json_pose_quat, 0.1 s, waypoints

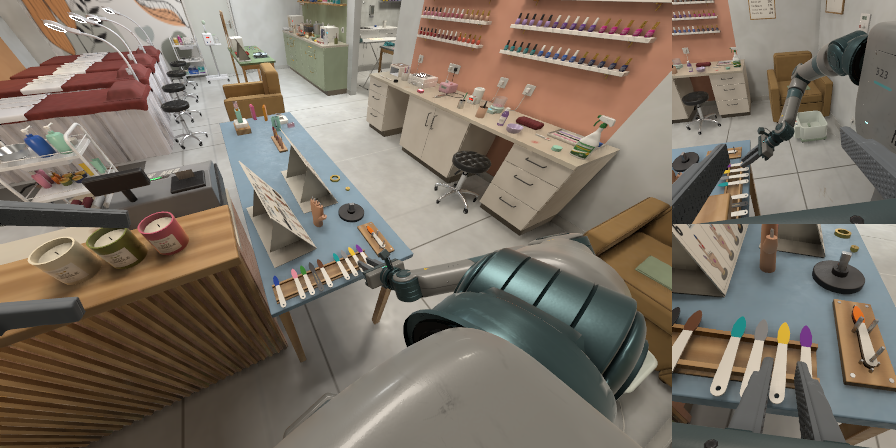R 440 -430 63, 77 -16 -62, -21 -98 0, 25. L 399 77 576, -31 -88 -35, -95 29 10, 128. Base. Camera 118 -49 781, 55 -42 -72, -60 -80 0
{"right": {"position": [0.440, -0.430, 0.063], "rotation": [0.046, 0.895, -0.095, 0.433], "gripper": 0.025}, "left": {"position": [0.399, 0.077, 0.576], "rotation": [0.481, 0.511, -0.644, 0.306], "gripper": 0.128}, "base": [0.000, 0.000, 0.000]}

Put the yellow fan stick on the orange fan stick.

{"right": {"position": [0.439, -0.426, 0.058], "rotation": [0.044, 0.895, -0.094, 0.433]}, "left": {"position": [0.399, 0.076, 0.576], "rotation": [0.481, 0.510, -0.644, 0.306]}}
